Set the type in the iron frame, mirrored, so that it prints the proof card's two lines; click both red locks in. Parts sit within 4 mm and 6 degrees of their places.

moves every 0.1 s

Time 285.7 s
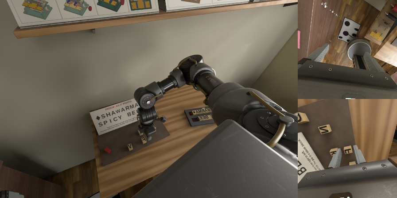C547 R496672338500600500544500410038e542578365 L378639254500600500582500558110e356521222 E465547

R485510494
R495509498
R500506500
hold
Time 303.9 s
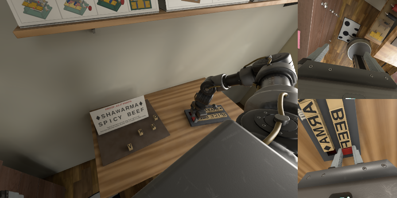C547 R574681371500600500517500402029e608566346 L378639254500600500582500558110e356521221 E465547

R502500500500500500509
L501500500
R500499500
R499493500 L500500499
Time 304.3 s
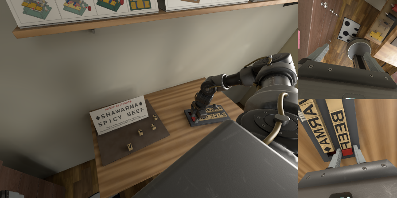C547 R574681371500600500517500402038e608566346 L378639254500600500582500558110e356521221 E465547

R498486501
R492478503
R484473506500499500492 L500500500
R469472513499498500500
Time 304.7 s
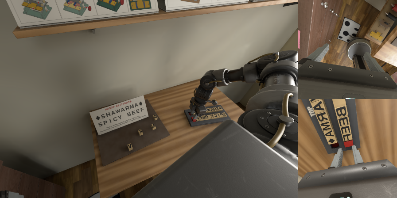C547 R570671373500600500518500402030e609563346 L377639254500600500582500558110e356521222 E465547

R455475520499497500500
R445478525499497499500e459497529
R443479525499497499500e453496530
R442480525499497500500e449495529
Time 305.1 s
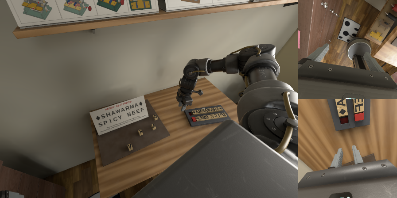C548 R548663383500600499522499403030e595562355 L378639254500600500582500558110e356521221 E465547

R442481524499497500500
R442480525499496500500
R443480525499496500500
R443481525499497499500
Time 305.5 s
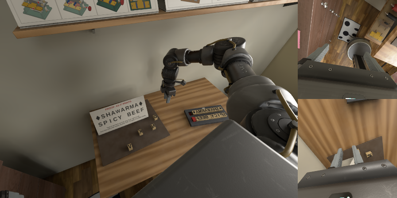C547 R525654393500600497527497404030e573560365 L378639254500600500582500558110e356521221 E465547

R442481525499497499500
R441481525499497500500e430485509
R443481525500496500500e429484503
R446481524500496499500e425489496
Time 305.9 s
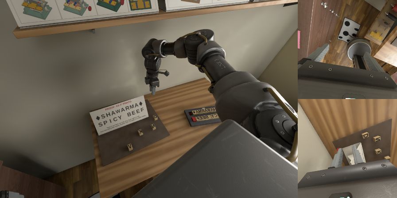C547 R501647403501600495532495405030e546555368 L378639254500600500582500558110e356521221 E465547

R450483522500497499500
R458486519500498500500
R468490514500499500500
R479494510500499500500
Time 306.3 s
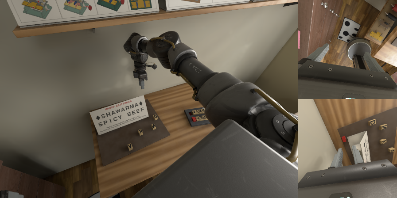C547 R485641410502600494534494406030e517556363 L378639254500600500582500558110e356521221 E465547

R487495507
R494497504
hold
hold
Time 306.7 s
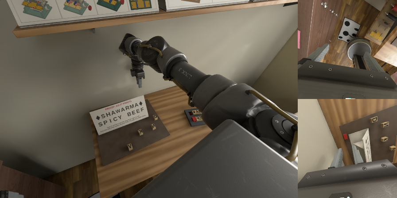C547 R483640411502600495535494406030e507558359 L378639254500600500582500558110e356521221 E465547

hold
hold
R500504500 L500504500
R500510500e503508501 L500511499e500510501
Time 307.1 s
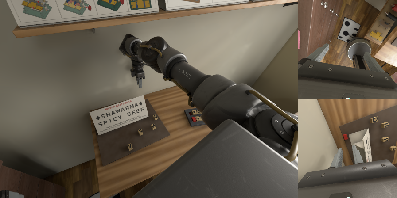C547 R483641411502600495535494406030e507558359 L378640254500600500582500558110e356521222 E465547

R500519500e503516502 L500519500e500519500
R500525501e502523501 L500524500e500525500
R500529501e499527499 L500528501e499527502
R500526500e499526499 L500527500e499526502
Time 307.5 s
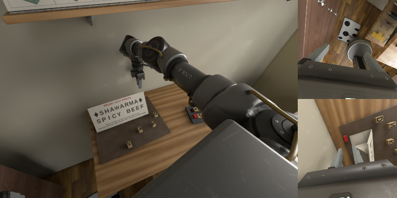C547 R483642411502600495535494406030e507557359 L378641254500600500582500558110e356521222 E465547

R500524500e500525500 L500525500e499524501
R500522500e500523500 L500522500e500523499
R501523500e500523500 L500522499e500523500
R500520500e500521500 L500520500e500520499
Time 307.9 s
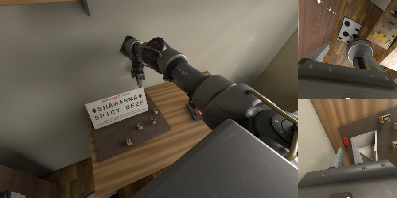C547 R483642412502600495535494406030e507558359 L377641254500600500582500558110e355521222 E465547

R500520500e501521500 L500521500e500521500
R500520500e501521500 L500520500e500521499
R500517500e501518501 L500517500e501518498
R500509500e501511501 L500509500e501511498
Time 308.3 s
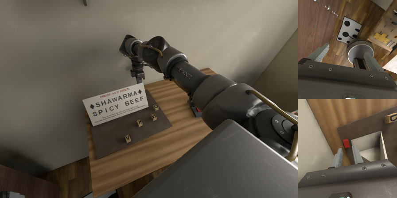C547 R483641411502600495535494406030e508558359 L378640254500600500582500558110e356522222 E465547

Re500504501
hold
hold
hold
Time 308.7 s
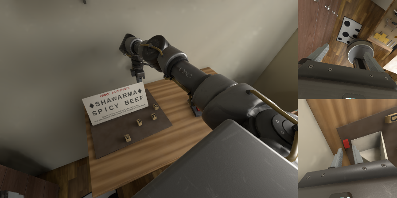C547 R482640412502600495535494406030e508558359 L377639254500600500582500558110e356521221 E465547

R500502500
R500506500501498500500
R500511500501497500500
R500516500500497500500 L501500500
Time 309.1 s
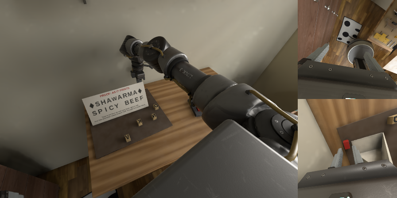C547 R482643412502600495537495407030e508559359 L377639254500600500582500558110e356521221 E465547

R500519500
R500519500
R500518500
R500515501
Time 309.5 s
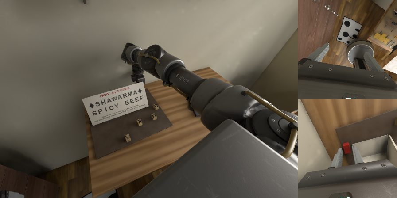C547 R483651412502600495538495408030e506565357 L378639254500600500582500558110e356521221 E465547

R500512500
R500507500
R500504500501500500481
hold
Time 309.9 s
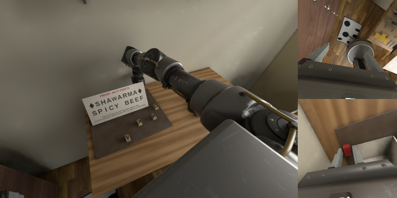C547 R483654412502600496538495408026e506568357 L378639254500600500582500558110e356521221 E465547

R500502500
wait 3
L500500500
hold
hold
R501494500
